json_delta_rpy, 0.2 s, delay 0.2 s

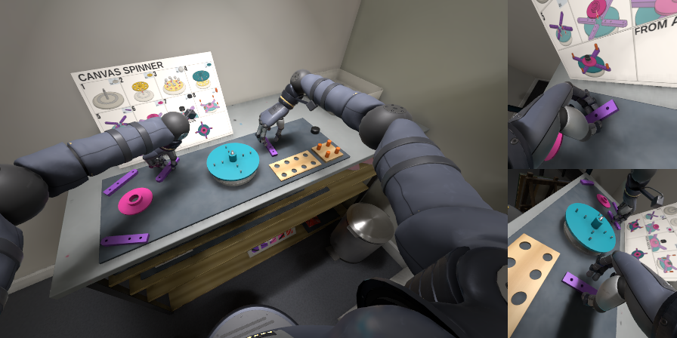R 643 -266 901, 0 -1 -100, -5 100 -1, 31, tips 15 24 124, 24 70 125, 6 70 126, -10 40 66, -21 40 59. L 657 112 873, 0 0 -100, -58 -82 0, 18, tips 15 -30 124, 24 -63 125, 6 -63 125, -10 -40 64, -21 -39 58. Base. Camera 125 -26 1356, 64 -22 -74, -32 -95 0

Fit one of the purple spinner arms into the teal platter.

{"left": {"position": {"x": -1.4, "y": -2.2, "z": 24.6}, "rotation": {"roll": 0.0, "pitch": 0.0, "yaw": -4.5}, "grip": 0.03, "thumb": {"thumb_x": -0.2, "thumb_y": 1.0, "thumb_z": 1.0}, "ring": {"ring_x": 0.0, "ring_y": 0.0, "ring_z": -1.0}, "little": {"little_x": -0.2, "little_y": -0.1, "little_z": -1.1}}}
